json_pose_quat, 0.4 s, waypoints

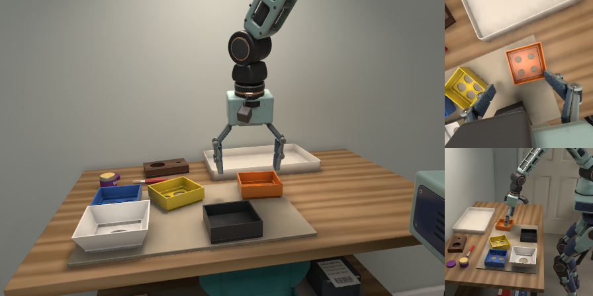R 482 331 87, 20 1 -98, 7 -100 1, 122. Camera -262 383 345, 96 1 -27, 0 -100 -3
{"arm": {"position": [0.482, 0.331, 0.087], "rotation": [0.001, 0.994, 0.037, 0.100], "gripper": 0.122}}

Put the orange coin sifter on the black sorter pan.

{"arm": {"position": [0.515, 0.306, 0.059], "rotation": [0.001, 0.994, 0.029, 0.103]}}
